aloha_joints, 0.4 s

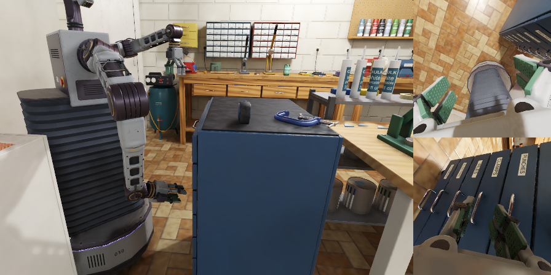R joints 153 106 122 101 97 59 80, 250 -456 484, 89 -2 -45, 43 -33 84, 40. L joints 96 16 -79 92 -84 103 -103, 505 -53 986, 0 0 -100, 0 -100 0, 112. Torso joints 209. Camera -257 -1249 1091, 61 72 -33, 77 -64 2
[1.679, 0.274, -1.374, 1.598, -1.459, 1.791, -1.795, 1.00, 2.664, 1.854, 2.132, 1.758, 1.699, 1.035, 1.395, 0.36, 0.209]

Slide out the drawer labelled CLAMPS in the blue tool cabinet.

[1.677, 0.274, -1.376, 1.599, -1.460, 1.790, -1.794, 1.00, 2.683, 1.974, 2.192, 1.668, 1.758, 0.995, 1.377, 0.36, 0.210]
